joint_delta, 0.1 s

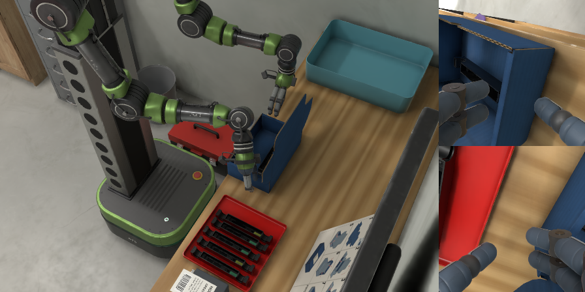R joints -19 12 80 -45 -80 -91, 588 -141 104, 18 -2 -98, -43 90 -9, 26, tips 0 -22 146, 12 21 147, -12 22 147. L joints 9 8 83 5 -91 -92, 518 178 89, 8 -70 -71, -8 70 -71, 39, tips 0 29 145, 12 -28 146, -12 -28 147. Torso joints 759. Base. Camera 1010 -933 1522, -33 49 -80, 86 50 -5

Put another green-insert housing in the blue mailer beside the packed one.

R592556410529455545501t500500500i500500500m500499500 L500499502499503501501t500500500i500501500m500500500 B500500500
